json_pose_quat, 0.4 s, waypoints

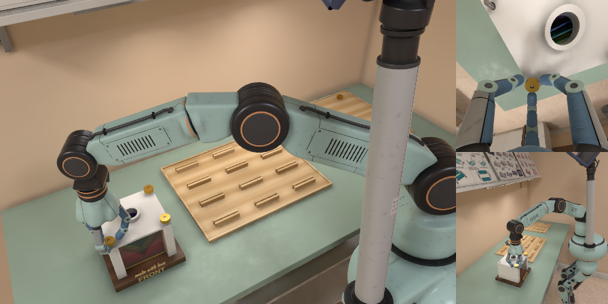R 321 601 158, 0 2 -100, -82 -57 -1, 32, tips 0 -24 147, 21 12 146, -21 12 147. Base. Camera -338 625 876, 69 -37 -62, -49 -87 -4
{"arm": {"position": [0.321, 0.601, 0.158], "rotation": [0.009, -0.886, 0.463, 0.003], "gripper": 0.032, "thumb": [0.000, -0.024, 0.147], "index": [0.021, 0.012, 0.146], "middle": [-0.021, 0.012, 0.147]}, "base": [0.000, 0.000, 0.000]}

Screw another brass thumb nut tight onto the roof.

{"arm": {"rotation": [0.009, -0.948, 0.317, 0.004], "middle": [-0.020, 0.012, 0.147]}}
